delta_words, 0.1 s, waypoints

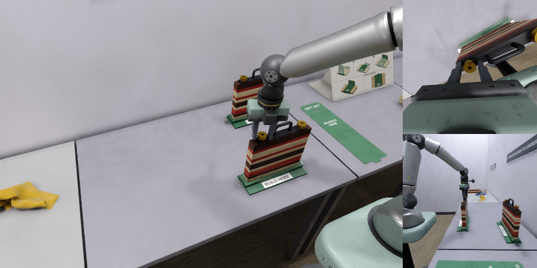R 185 552 595, 0 100 0, 100 0 1, 38. Camera 777, 0 68 74, 100 1 0

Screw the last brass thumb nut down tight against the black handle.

R left 1 ccw 34 open 1
